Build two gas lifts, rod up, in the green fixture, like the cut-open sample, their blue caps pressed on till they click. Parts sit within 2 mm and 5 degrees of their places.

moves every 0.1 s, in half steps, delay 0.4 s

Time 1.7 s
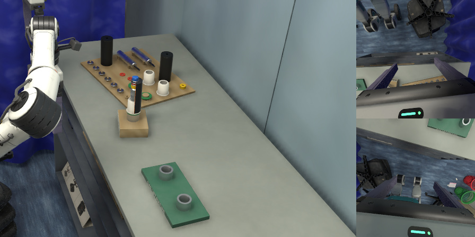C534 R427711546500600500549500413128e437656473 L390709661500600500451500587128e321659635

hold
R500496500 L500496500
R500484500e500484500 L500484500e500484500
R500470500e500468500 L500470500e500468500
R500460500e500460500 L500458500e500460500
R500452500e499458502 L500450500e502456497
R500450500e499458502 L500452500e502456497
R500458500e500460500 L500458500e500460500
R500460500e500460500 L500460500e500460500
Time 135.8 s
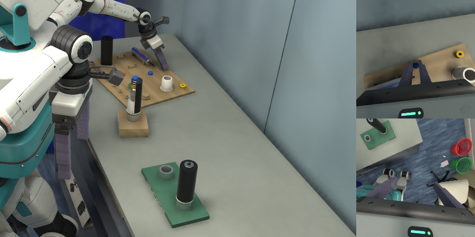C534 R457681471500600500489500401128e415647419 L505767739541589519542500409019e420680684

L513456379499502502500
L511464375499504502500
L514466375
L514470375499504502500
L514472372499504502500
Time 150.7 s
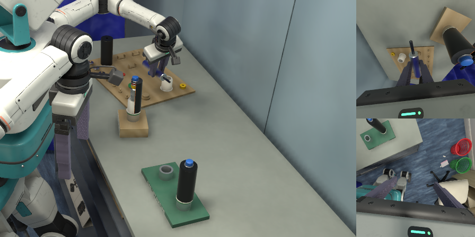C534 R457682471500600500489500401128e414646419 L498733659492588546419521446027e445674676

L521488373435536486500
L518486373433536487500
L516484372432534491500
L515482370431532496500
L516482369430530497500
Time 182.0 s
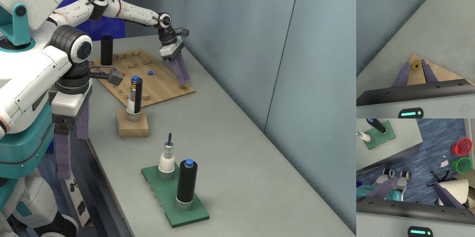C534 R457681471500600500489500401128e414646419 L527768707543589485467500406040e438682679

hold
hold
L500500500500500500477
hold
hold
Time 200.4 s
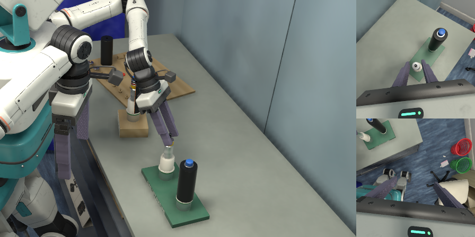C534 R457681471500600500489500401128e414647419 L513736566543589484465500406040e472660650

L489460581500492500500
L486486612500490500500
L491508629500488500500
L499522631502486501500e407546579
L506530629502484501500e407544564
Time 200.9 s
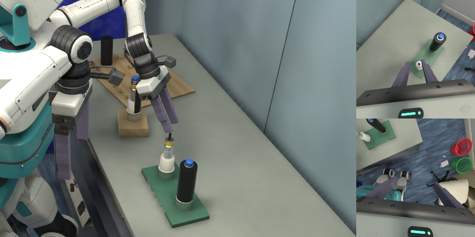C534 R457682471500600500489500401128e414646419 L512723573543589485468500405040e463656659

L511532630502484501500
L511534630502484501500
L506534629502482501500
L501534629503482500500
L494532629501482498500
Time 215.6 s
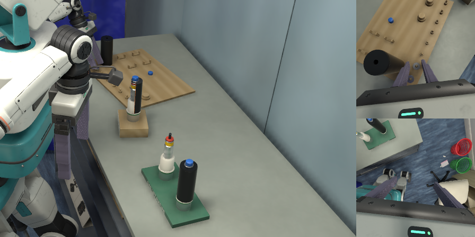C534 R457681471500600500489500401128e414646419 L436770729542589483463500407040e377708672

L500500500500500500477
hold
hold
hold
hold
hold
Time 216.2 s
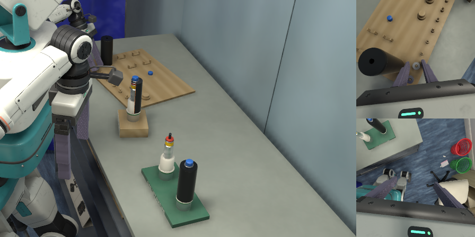C534 R457681471500600500489500401128e414646419 L436772729542589483463500407040e377708672

L500500500500500500491
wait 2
L500488500
L500476500
L501462498
L502448494e490490500
L511426480e484488497
L519410467e478482495
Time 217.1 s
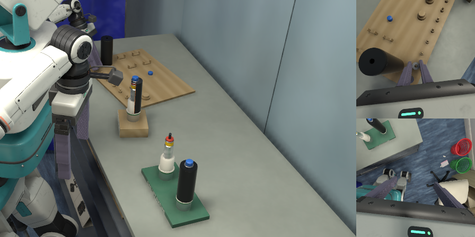C534 R457681471500600500489500401128e414646419 L436770729542589483463500407026e377707672

L534408445e479486494
L549418427e483494492
L564434415e491498495
L573448410e500500500
L583460410e517504508
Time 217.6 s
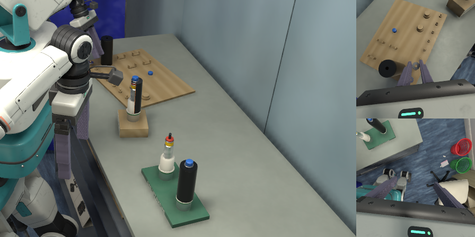C534 R457681471500600500489500401128e414646419 L439751723542589484464500407026e372703671

L587468411e524500515
L589474413498500499500e530494520
L590478411e540488524
L591480409e545484527
L588482407e550480528
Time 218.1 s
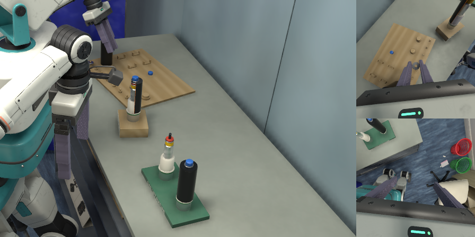C534 R457681471500600500489500401128e414646419 L459735700542589484464500407026e373703672

L582482405e557474528
L578480401e563470528
L567476395e568466524
L558474390e573460521
L549472385498498499500
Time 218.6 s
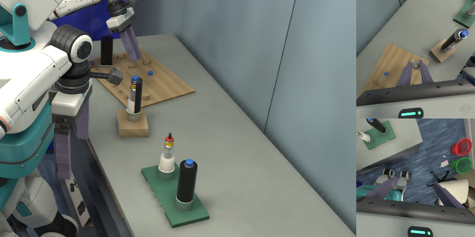C534 R457681471500600500489500401128e414646419 L483729674542590484464500407026e387697680

L539472382
L529470382
L523468380
L517468377
L514468378
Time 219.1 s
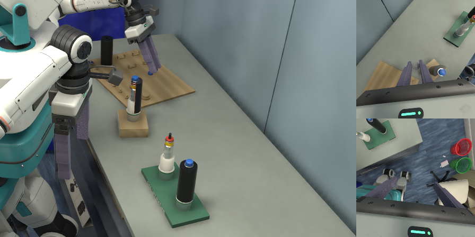C534 R457682471500600500489500401128e414646419 L499722644542590485465501406026e408684685

L511468378e600428463
L513470376e598420448
L517474377
L521482378
L526498382
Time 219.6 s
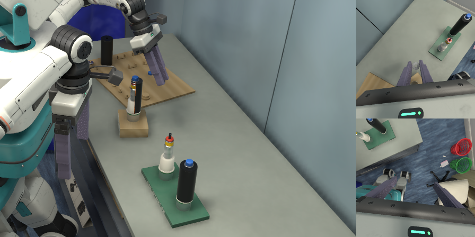C534 R457681471500600500489500401128e414646419 L504715613542589485465501406026e431670682

L530516390
L526546418e560492433
L519570448e541510456
L512566476
L505552494498500499500
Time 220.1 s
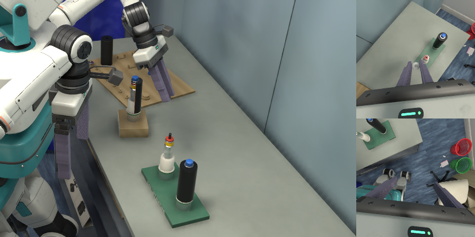C534 R457681471500600500489500401128e415646419 L509710580542590485465501406026e458651661

L502536501
L499524502
L499514502
hold
hold
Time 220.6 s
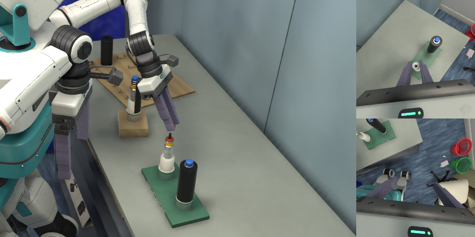C534 R457681471500600500489500401128e414646419 L513726566542589484465500406026e470654650

hold
L502506501
L502514501
L500518500
L500520500
L500520500
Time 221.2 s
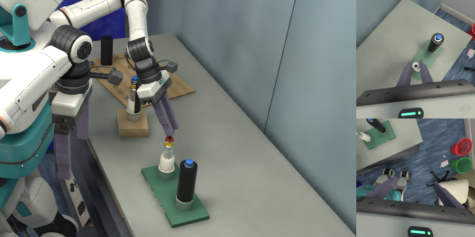C534 R457681471500600500489500401128e414646419 L513728566542589484465500406026e470655650

L500516500
L500508500
hold
hold
L499500502500500500514
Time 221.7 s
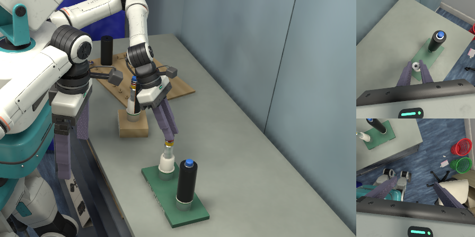C534 R457681471500600500489500401128e414646419 L513733566542589484465500406026e471658649

hold
L500500500
hold
hold
hold
hold
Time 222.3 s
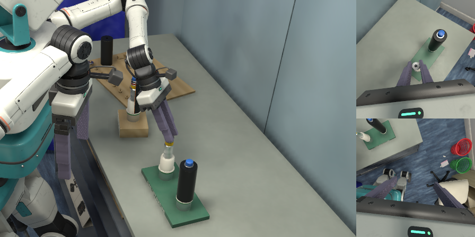C534 R457681471500600500489500401128e414646419 L513734567542589484465500406026e471658650

hold
L500482500
L499460502e490476502
L495444519
L487440541500498500500
L482454576500496500500
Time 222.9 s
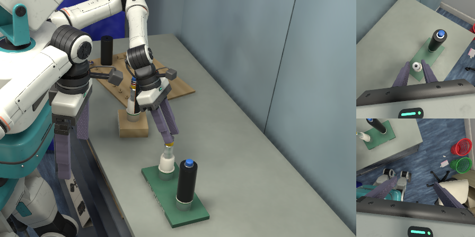C534 R457681471500600500489500401128e414646419 L513733566542589484465500406040e471658650

L478476606500494500500
L480494623500494500500
L485504627502494501505e399546583
L489508628502492501500e395550569
L494510629502492501510
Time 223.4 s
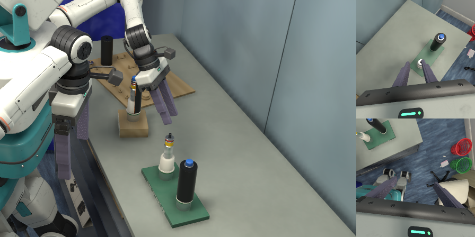C534 R457682471500600500489500401128e414646419 L511720576543589485467500406040e462654659

L495512630502492501500
L495512630502492501505
L494510629503490500500
L489510628503490500505
L482510627502490501500e428550500
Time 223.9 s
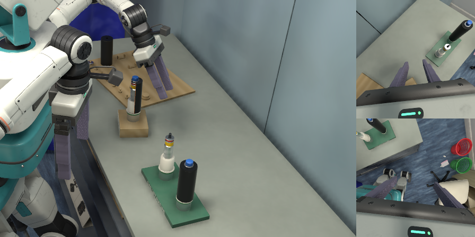C534 R457682471500600500489500401128e414647419 L507721614544589487473499404050e428672683

L475510626502490501503
L467510623501492498500
L459510621503492500500
L448506618502490501500e443538485
L441506614502490501500e450536482
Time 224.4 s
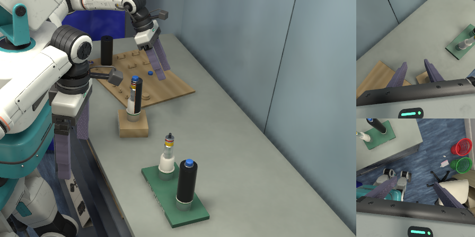C534 R457681471500600500489500401128e414646419 L503724650544589491481499402063e405687685

L435506609502490501500e451532481
L427506606502492501503e454526481
L422506602503492500500e461520481
L421506601502492501500e463514483
L421506598502492501500e470508486
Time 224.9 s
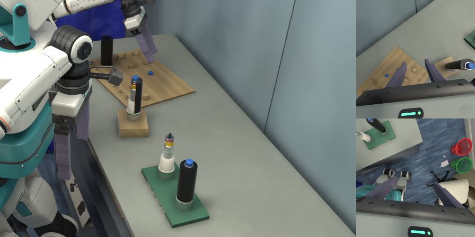C534 R457682471500600500489500401128e414646419 L489726683545589495489499401063e389697680

L421508598502494501503e478504490
L421510601502494501500e488498496
L425512602502494501500e496488502
L432516602e508482509
L441520601e521478515
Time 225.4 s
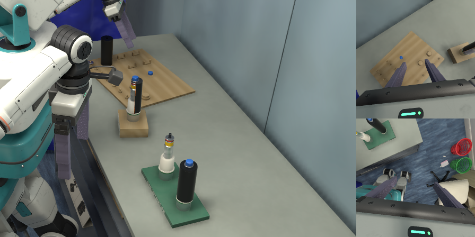C534 R457682471500600500489500401128e414647419 L467728711546589498496499400066e379701676

L455526584
L471530561
L487530536
L499528514
L502520504
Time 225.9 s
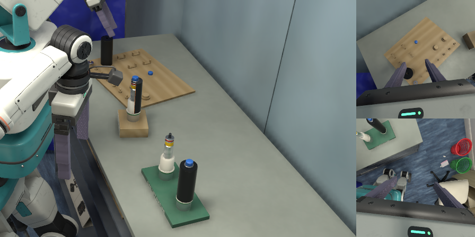C534 R457681471500600500489500401128e414646419 L449732736546589498499499400066e381698677

L502510501
hold
hold
L501514498
L501528496
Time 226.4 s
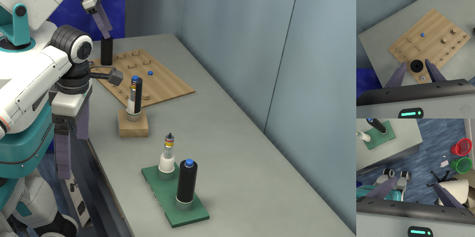C534 R457681471500600500489500401128e414646419 L445740745545589499499500400066e384696679

L500536497
L500540500e501520493
L500536500e504520495
L500528500
L500518500
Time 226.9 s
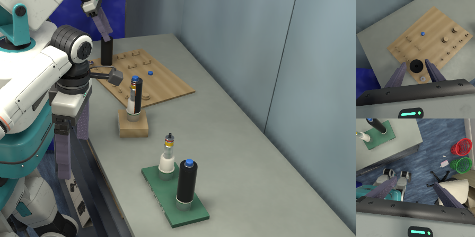C534 R457681471500600500489500401128e414646419 L445744745545589500499500400066e383698678

L500512500
hold
L500502500
L500500500500500500460
L500500500500500500460
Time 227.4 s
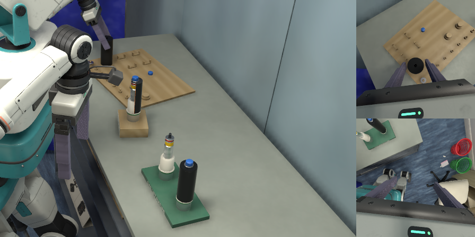C534 R457681471500600500489500401128e414646419 L445751745545589500499500400066e384701677

L500500500500500500460
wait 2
L500500500500500500460
L500500500500500500490
L500500500500500500490
L500500500500500500490
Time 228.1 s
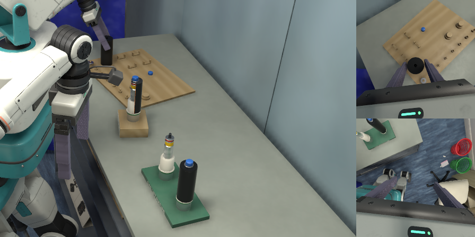C534 R457681471500600500489500401128e414646419 L445752745545589500499500400050e384702677

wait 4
L502482494
L508462483
L521446458500502500500
L534436432500504500500e478506490
L548436415500506500500e483510489
L561442405498506499500e491506492
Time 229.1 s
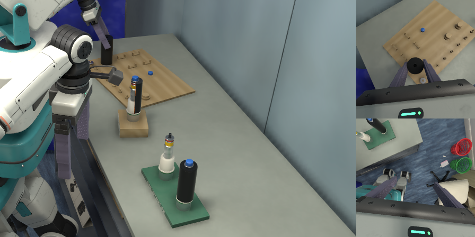C534 R457681472500600500489500401128e414646419 L446750744545589500499500400050e383701677

L571450400498506499500e501504498
L576460400498508499500e513502506
L582466399498510499500e521494512
L585472399498508499500e529490515
L585476399498508499500e535486518
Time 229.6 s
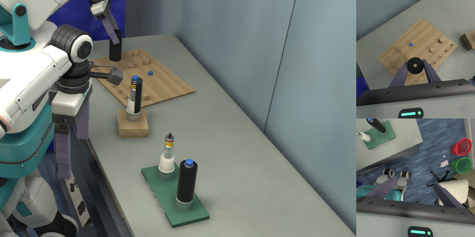C534 R457681471500600500489500401128e414646419 L460733720545589499495501400050e378702675

L582476399498510499500e545480521
L579478397498510499500e549476522
L574478393498510499500e552470522
L569476389498510499500e556468520
L562474385498508499500e560462518
